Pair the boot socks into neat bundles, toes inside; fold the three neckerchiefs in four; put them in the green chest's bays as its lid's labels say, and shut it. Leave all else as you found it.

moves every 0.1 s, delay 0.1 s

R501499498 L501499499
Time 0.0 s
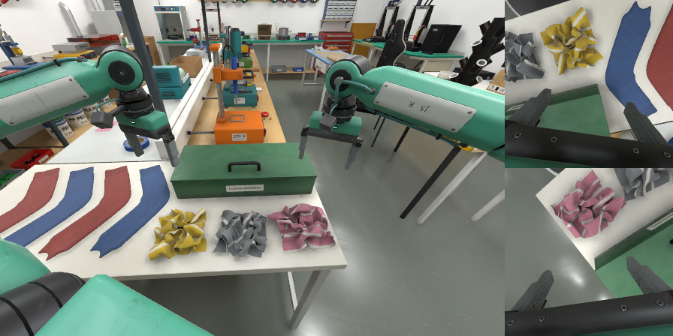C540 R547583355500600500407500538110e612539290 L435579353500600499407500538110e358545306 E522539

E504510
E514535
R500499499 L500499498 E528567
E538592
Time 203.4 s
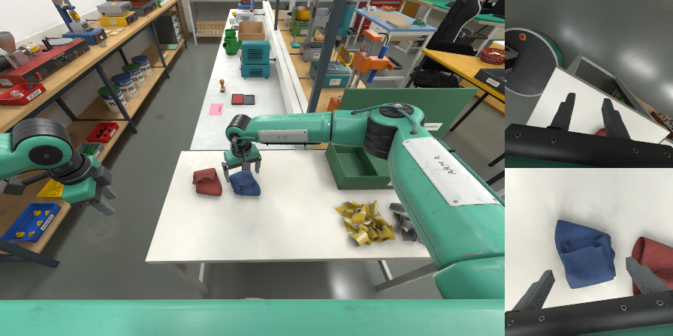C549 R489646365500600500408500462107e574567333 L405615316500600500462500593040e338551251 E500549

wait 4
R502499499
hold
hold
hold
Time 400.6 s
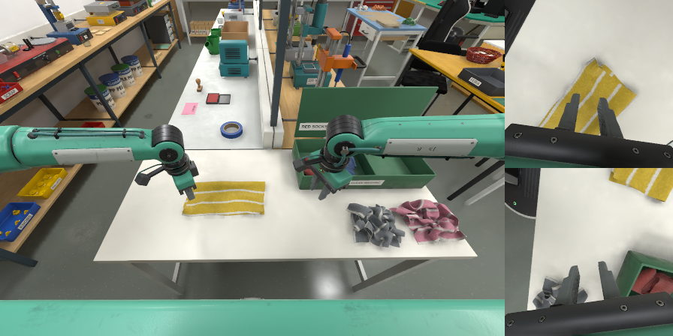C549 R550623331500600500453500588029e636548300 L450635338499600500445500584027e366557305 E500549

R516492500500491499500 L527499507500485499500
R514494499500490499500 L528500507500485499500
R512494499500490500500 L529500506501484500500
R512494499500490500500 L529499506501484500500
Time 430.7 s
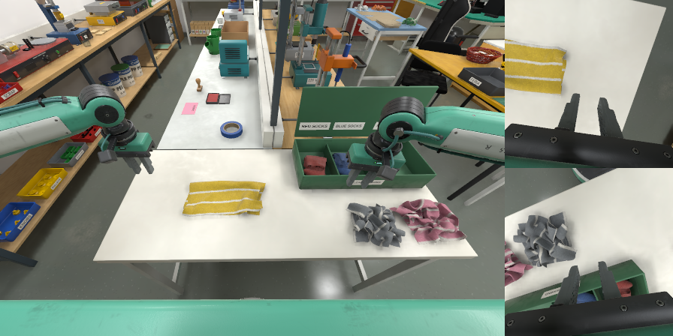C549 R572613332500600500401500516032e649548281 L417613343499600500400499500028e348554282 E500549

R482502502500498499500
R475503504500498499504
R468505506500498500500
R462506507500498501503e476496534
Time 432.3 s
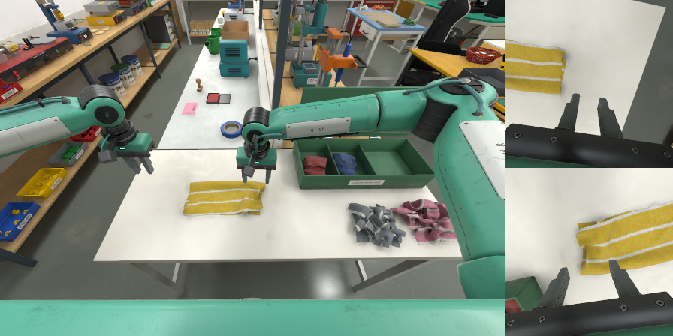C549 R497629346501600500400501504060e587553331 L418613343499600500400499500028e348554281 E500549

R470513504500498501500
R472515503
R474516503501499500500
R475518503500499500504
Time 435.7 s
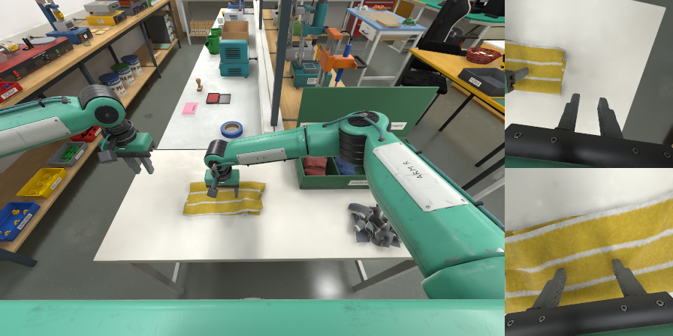C549 R474657350500600501400500499070e561571333 L418613343500600500400500500028e349554281 E500549

R501503499
R501503499
R501502499
R501502499
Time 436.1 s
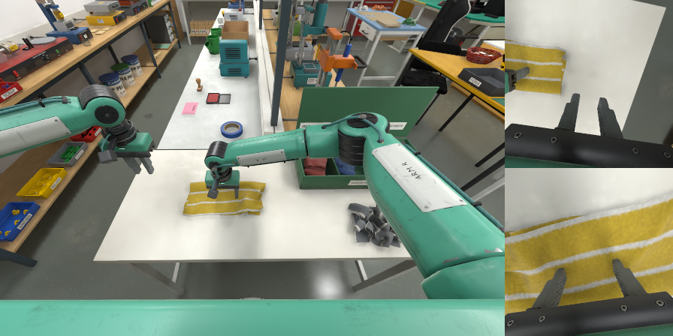C549 R474659350500600501400500499070e560572333 L418613343500600500400500500028e349554281 E500549

R501503499
R501504499
R501503499
hold
hold
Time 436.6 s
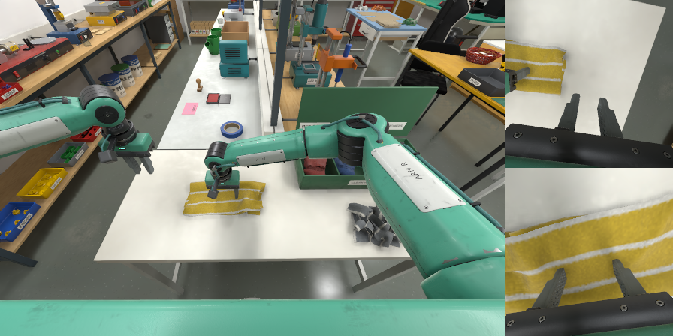C549 R474659350500600501400500499070e560572333 L418613343500600500400500500028e348554282 E500549

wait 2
R501503499500500500494
hold
R501502499
hold
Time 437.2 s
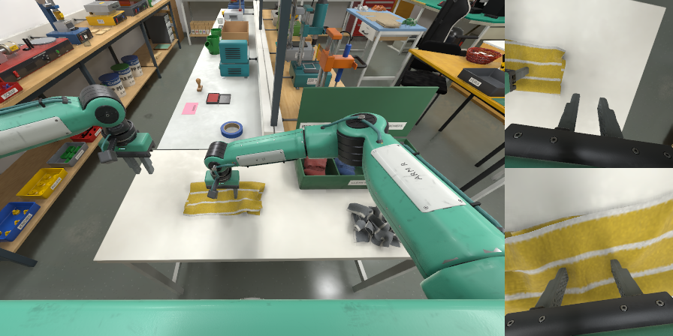C549 R474659350500600501400500499064e560572333 L418613343500600500400500500028e348555282 E500549

R501503499500501500495
hold
R501502499500500500500
hold
R501503499500500500495
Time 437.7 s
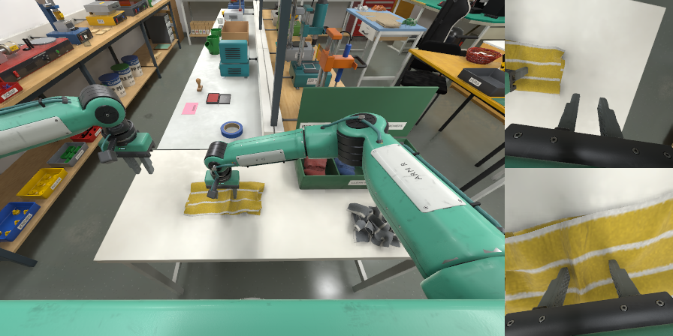C549 R474659350500600500400500500059e560572333 L418613343500600500400500500028e348554282 E500549

hold
hold
R501502499
R501502499500500500494
hold
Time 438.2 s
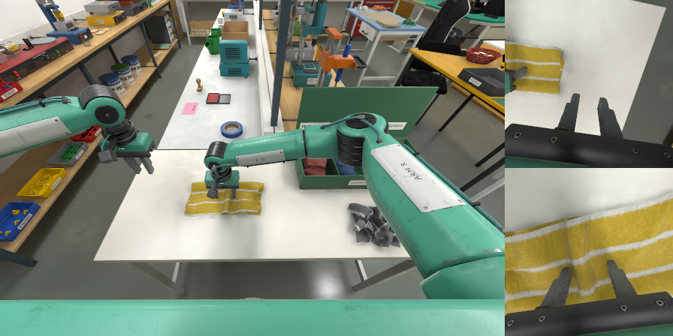C549 R473659350500600500400500500049e560572333 L418613343500600500400500500028e348554281 E500549

R502503499
hold
R502503499500500500495
hold
R501502499
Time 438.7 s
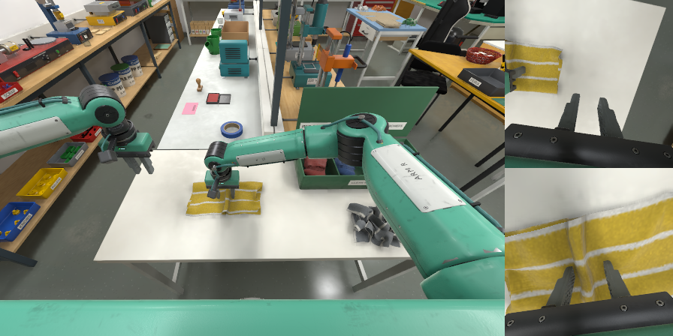C549 R474659350500600500400500500044e560573333 L418613343500600500400500500028e349554282 E500549

hold
R501503499500500500495
hold
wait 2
R502502499500500500495
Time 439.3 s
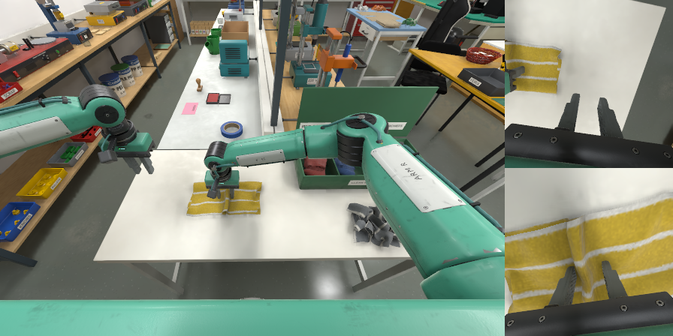C549 R473659350500600500400500499039e560573333 L418613343500600500400500500028e348554282 E500549

hold
R501503499
hold
R501503499500500500495
R501502499
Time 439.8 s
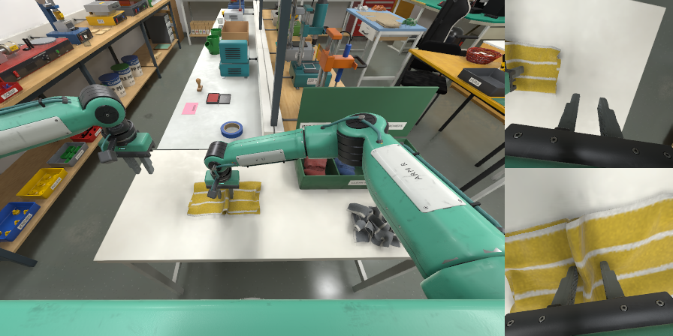C549 R473659350500600500400500499029e560573333 L418613343500600500400500500028e348554282 E500549

hold
R501503499
R502503499500500500494
hold
hold
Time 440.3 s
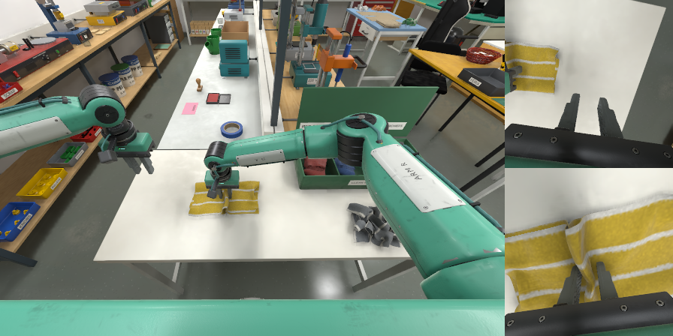C549 R474659350500600500400500499024e560573333 L418613343500600500400500500028e349554282 E500549

hold
R501502499500500500495
hold
R501503499
hold
R502503499500500500495
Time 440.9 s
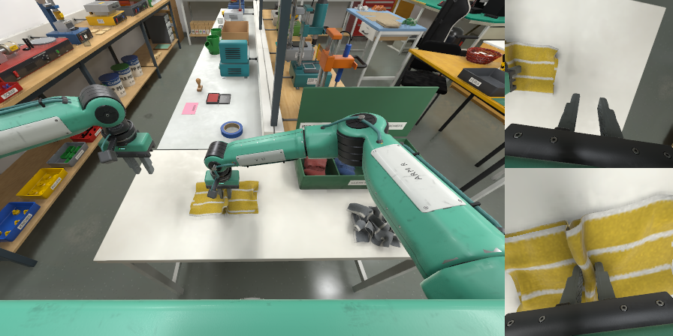C549 R473659350500600500400500499019e560573333 L418613343500600500400500500028e348554281 E500549

hold
R501502499
hold
R501503499500501500494
hold
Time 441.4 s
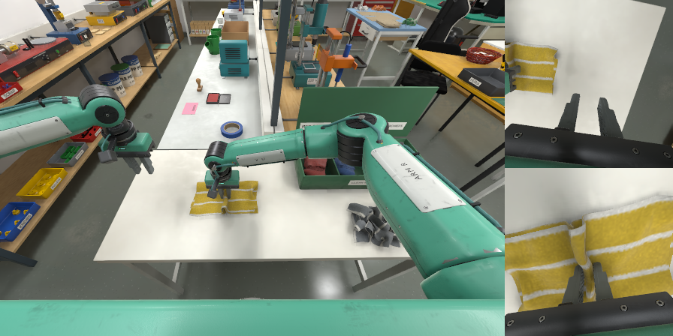C549 R473659350500600500400500499010e560573333 L418613343500600500400500500028e348554281 E500549

hold
hold
R501502499500500500496
R501502499500500500504
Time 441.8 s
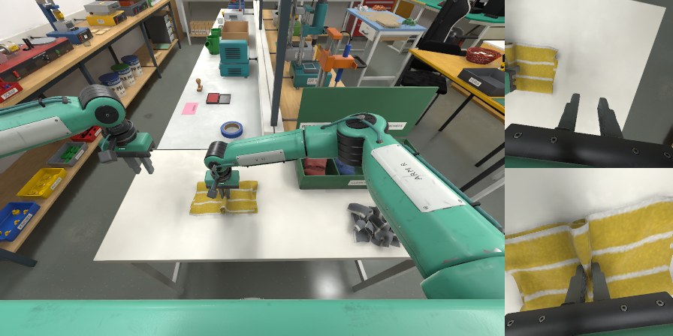C549 R473659350500600500400500500004e560573333 L418613343500600500400500500028e348554282 E500549

R501503499
hold
R501502499500500500495
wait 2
R501503499
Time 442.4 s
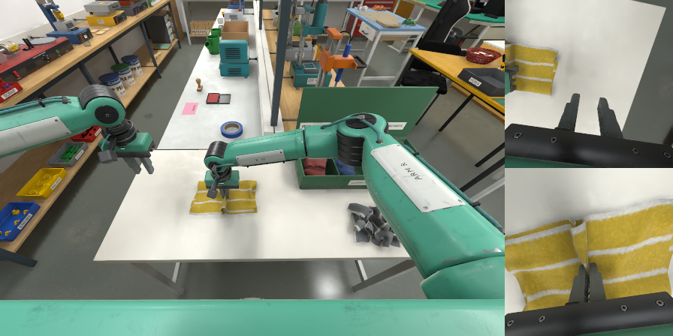C549 R473659350500600500400500500003e560573333 L418613343500600500400500500028e348554282 E500549

hold
hold
R501502499
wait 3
R501498499
R501495499
R502490499
R502485498
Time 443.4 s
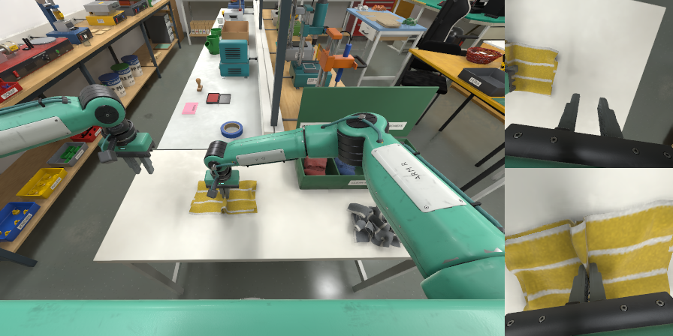C549 R474658350500600500400500500003e561571333 L418613343500600500400500500028e349554281 E500549

R501482498
R501481499
R501480500
R501480499500499500500
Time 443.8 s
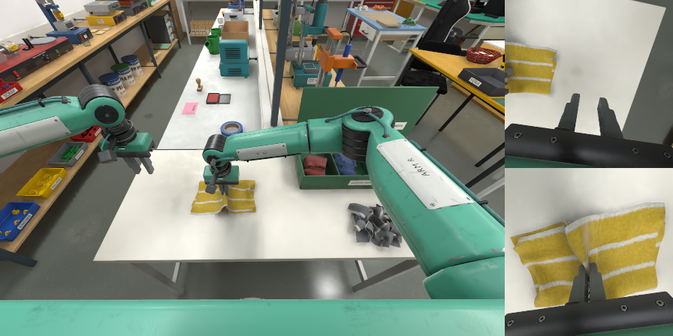C549 R474650350500600500400500500003e562567334 L418613343500600500400500500028e348554281 E500549

R501478498
R501476499
R501474499
R501473499
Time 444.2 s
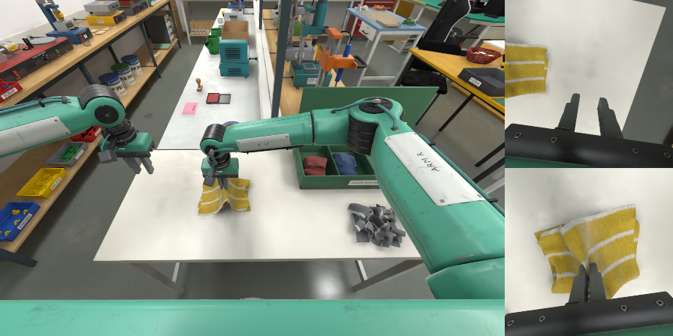C549 R474641350500600500400500499003e563561334 L418613343500600500400500500028e348554281 E500549

R501474499
R501474499
R501476498
R502477499
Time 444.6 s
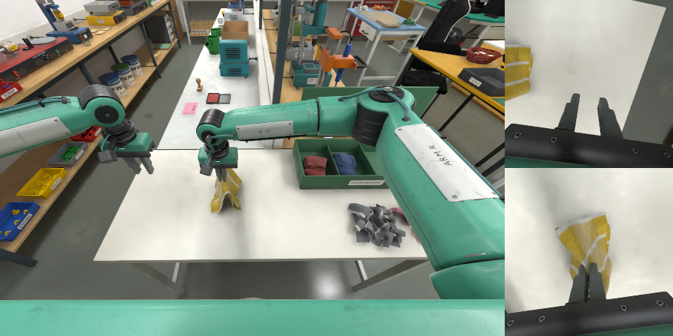C549 R474629350500600500400500499003e564556334 L418613343500600500400500500028e349554281 E500549

R501480499
R501483499
R501488499
R501492499
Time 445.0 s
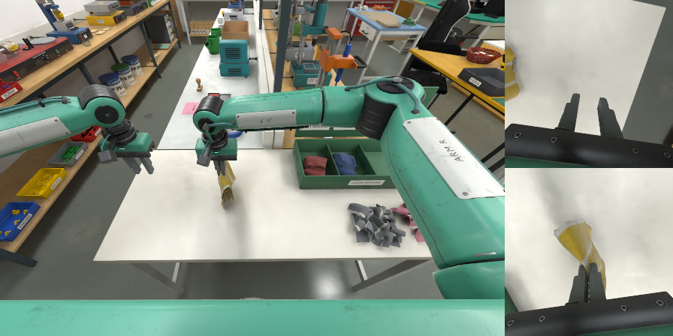C549 R474622350500600500400500499003e565552334 L418613343500600500400500500028e348554281 E500549

hold
R501498499
hold
hold
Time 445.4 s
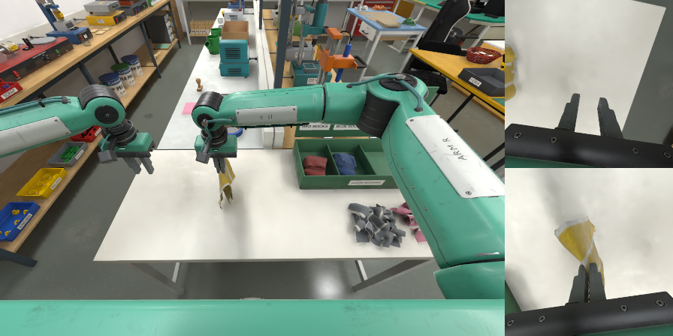C549 R474620350500600500400500499003e565552334 L418613343500600500400500500028e348554281 E500549

hold
hold
hold
hold
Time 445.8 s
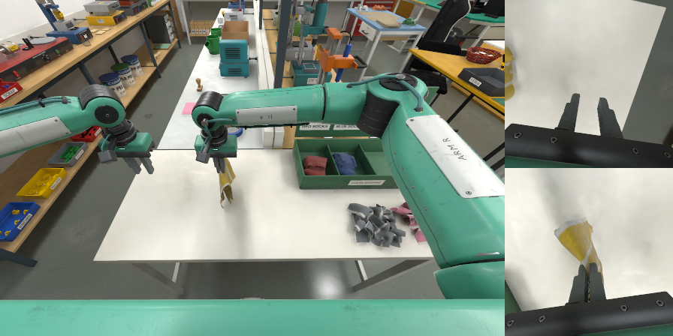C549 R474620350500600500400500499003e565552334 L418613343500600500400500500028e349554281 E500549

hold
hold
hold
hold
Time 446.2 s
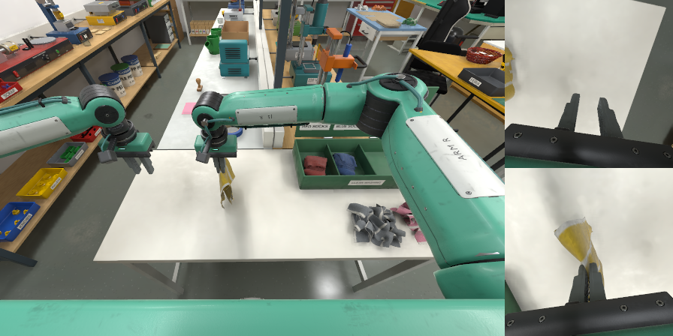C549 R474620350500600500400500499003e565552334 L418613343500600500400500500028e349554281 E500549

hold
hold
hold
hold
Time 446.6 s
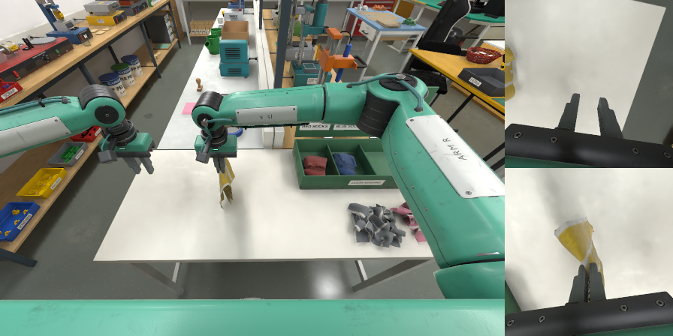C549 R474620350500600500400500499003e565552334 L418613343500600500400500500028e348554281 E500549

hold
hold
hold
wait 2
R503496499500505500500
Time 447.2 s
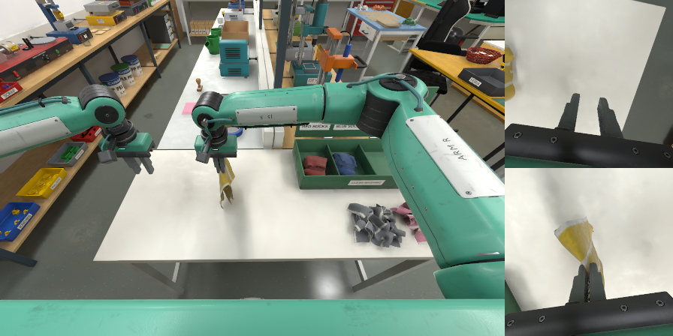C549 R474620350500600500400500499003e565552334 L418613343500600500400500500028e348554281 E500549

R505493499500509500500
R509488499500511500500
R512484499500511500500
R515480499500511500500
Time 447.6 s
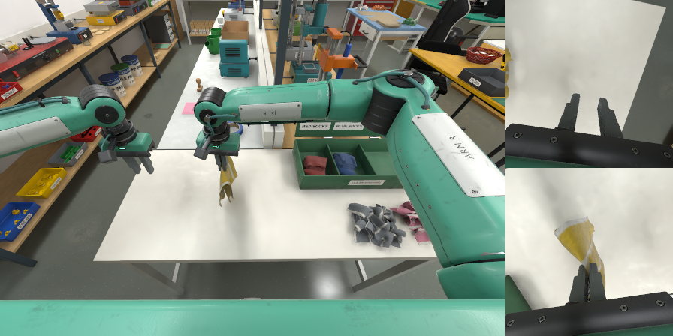C549 R476617350500600500401500512003e567550333 L418613343500600500400500500028e349554281 E500549

R518478499500511500500
R520477500500511500500
R522476500500511500500
R523478499500511500500
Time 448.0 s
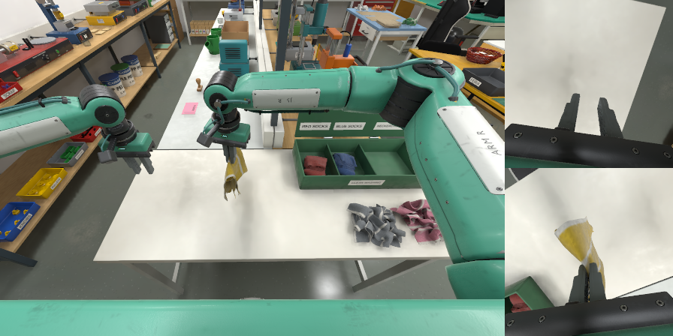C549 R485607350500600500405500530003e576544332 L418613343500600500400500500028e348554281 E500549

R523481499500511500500e520486494
R523485500500511500500e520489494
R524488500500511500500
R525493500500511500500
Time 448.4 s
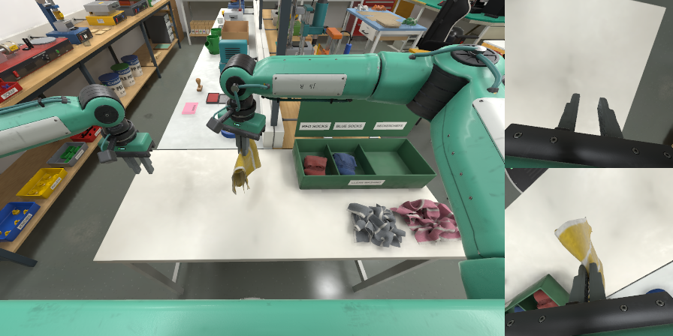C549 R494600351500600500411500546003e585539329 L418613343500600500400500500028e348554281 E500549

R527496501500512500500
R531497502500512500500
R535496502500512500500
R539496502500512500500
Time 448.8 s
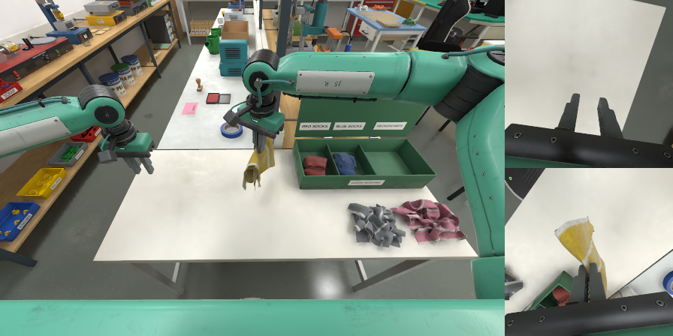C549 R505599352500600500419499559003e593538327 L418613343500600500400500500028e348554281 E500549

R542497503500512499500
R544498503500512499500
R545497504500512500500e534499481
R547497504500512500500e534499479
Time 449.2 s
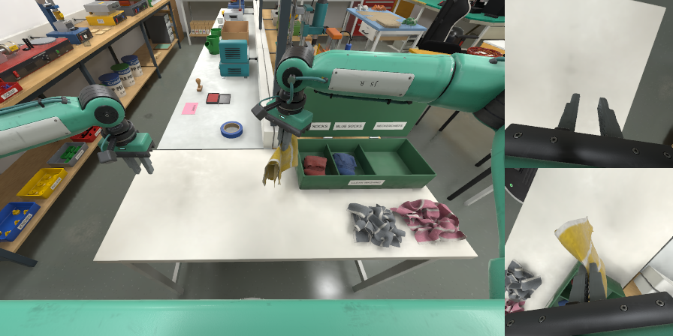C549 R523598353500600500431500572003e608539320 L418613343500600500400500500028e348554281 E500549

R548497504500512500500e532502479
R548498504500512500500e533504477
R548498505500512500500e530505477
R547498505500512500500e526505478
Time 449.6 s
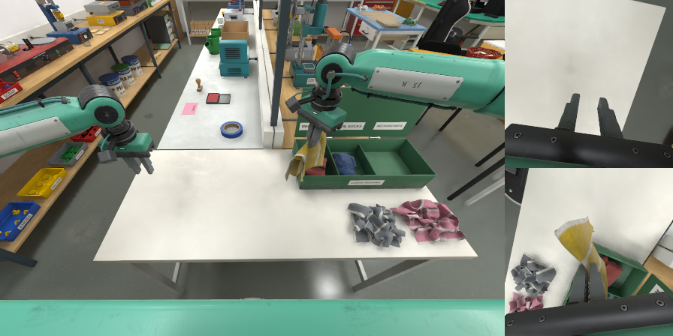C549 R546597356500600500447500585003e626539308 L417613343500600500400500500028e348555281 E500549

R547497505500512500500e525504477
R545497504500512499500e522502478
R543498504500512499500
R540498504500512500500
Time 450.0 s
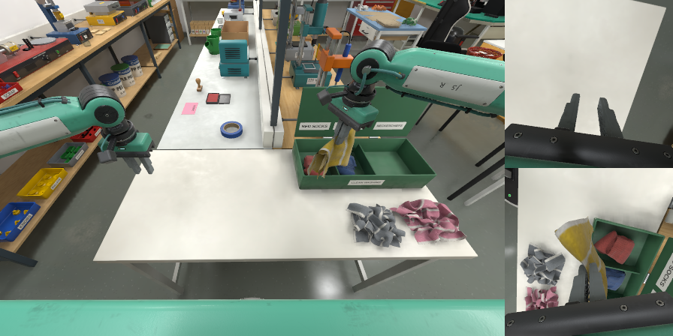C549 R566596359500600500463500593003e636541298 L417613343499600500400499500028e348554281 E500549

R537499504500512500500
R533499503500512500500
R529498503500512500500
R524498502500512500500
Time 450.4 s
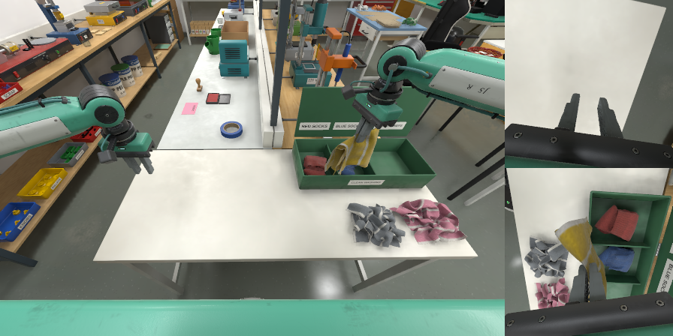C549 R580596361500600500480500598003e642543290 L417613343499600500400499500028e348554281 E500549

R519498501500512499500
R513499501500512499500
R509499500500512500500
hold
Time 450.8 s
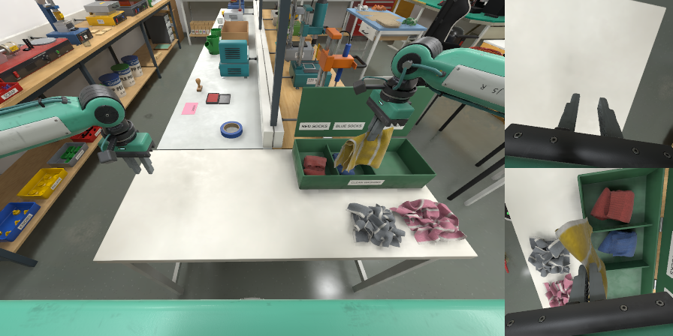C549 R586596361500600500496500600003e644544288 L417613343499600500400499500028e348554281 E500549

R501499499501502500500
hold
hold
hold
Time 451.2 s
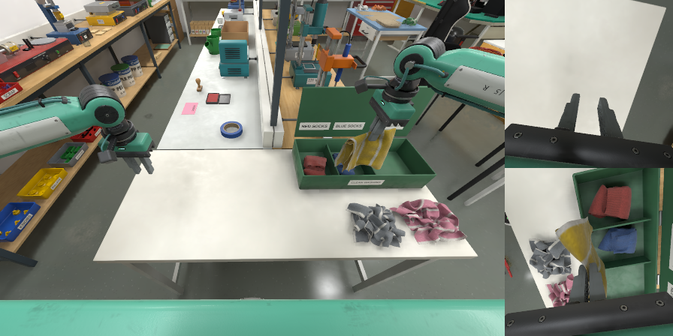C549 R587596361500600500500500600003e644544287 L417613343499600500400499500028e348554281 E500549

hold
R499499499
hold
R499499499
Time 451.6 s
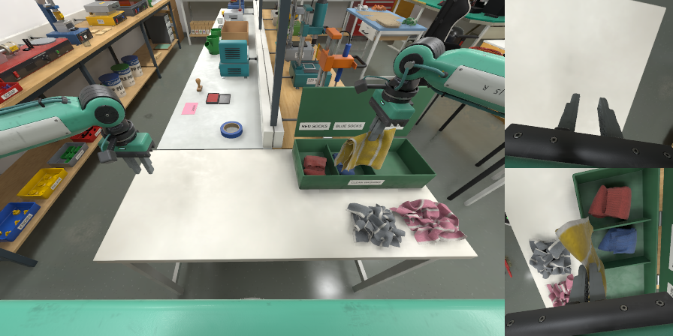C549 R587596361500600500500500600003e644544288 L417613343499600500400499500028e348554281 E500549

hold
hold
hold
hold
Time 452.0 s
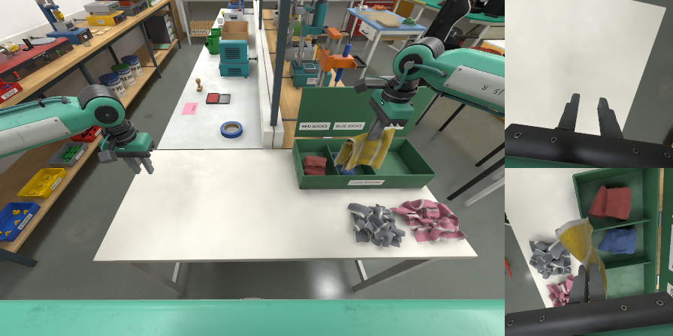C549 R587596361500600500500500600003e644544288 L417613343499600500400499500028e348554281 E500549

hold
B500496500
B500486500
B500472500
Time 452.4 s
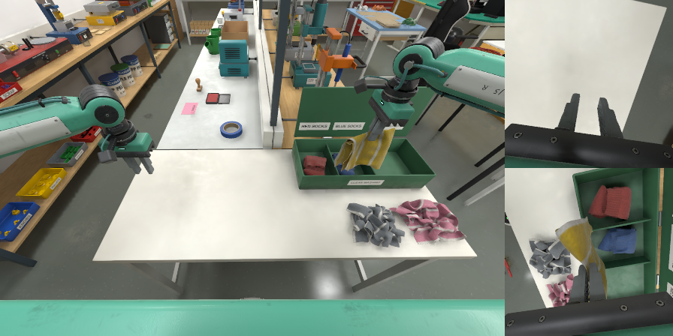C549 R587596361501600500500500600003e646544288 L418614343500600500400500500028e350554281 E500549

B501459500
B501449500
B501442501
B501439501
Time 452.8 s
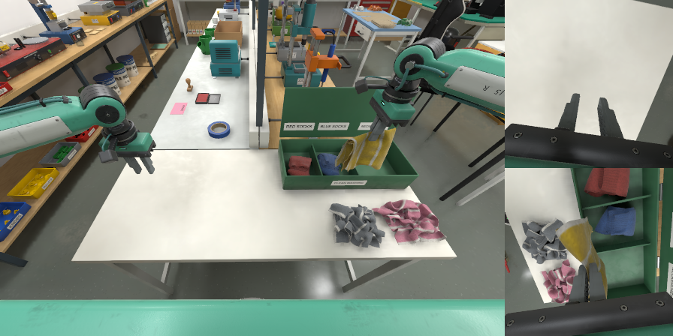C549 R587596361500600500500500600003e642544287 L418613343499600500400499500028e345554282 E500549

B501439501
B501442500
B501451500
L498500499 B500460500
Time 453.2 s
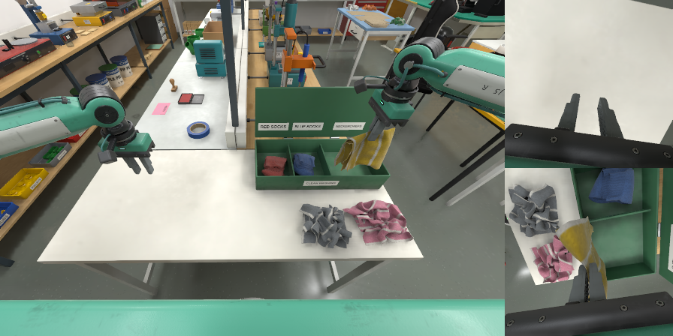C549 R586596361500600500500500600003e643544288 L417613343499600500400499500028e347554281 E500549

B500473500
B500486500
hold
hold
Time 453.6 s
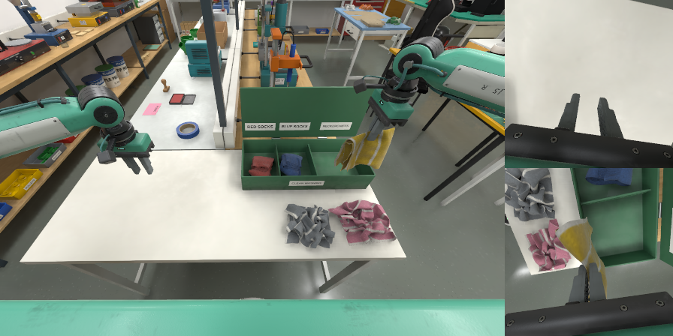C549 R586596361500600500500500600003e642544288 L416613343499600500400499500028e346555281 E500549

hold
hold
hold
hold
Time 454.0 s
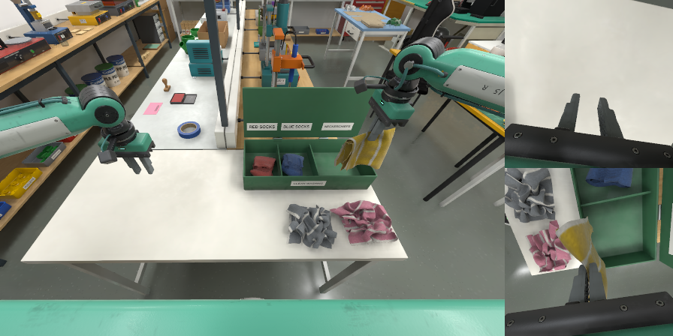C549 R587596361500600500500500600003e644544288 L417613343499600500400499500028e348555281 E500549

hold
hold
hold
hold
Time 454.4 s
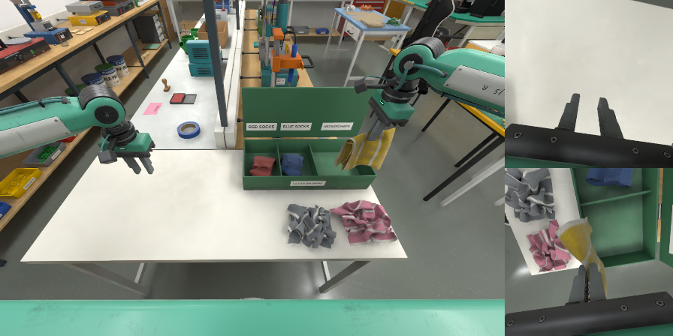C549 R587596361500600500500500600003e644544288 L417613343499600500400499500028e348555281 E500549

hold
hold
hold
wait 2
R499500495
